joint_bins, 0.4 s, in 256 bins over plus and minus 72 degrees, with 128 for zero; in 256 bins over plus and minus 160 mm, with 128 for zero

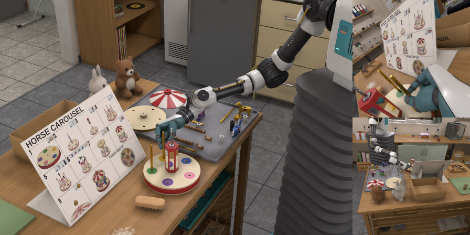R joints 4 26 80 74 -26 23, 544 -310 883, 50 75 -42, 82 -57 -3, 0, tips 15 39 125, 16 56 126, 7 45 63, -10 43 56, -22 42 51. Torso joints 455. Base. Camera 1153 892 1860, -41 -74 -54, -88 48 0

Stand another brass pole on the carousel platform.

128 128 128 129 128 127 1 128 122 130 127 133 130 128 128 128 128 128 128 128 128 128 128 128 128 128
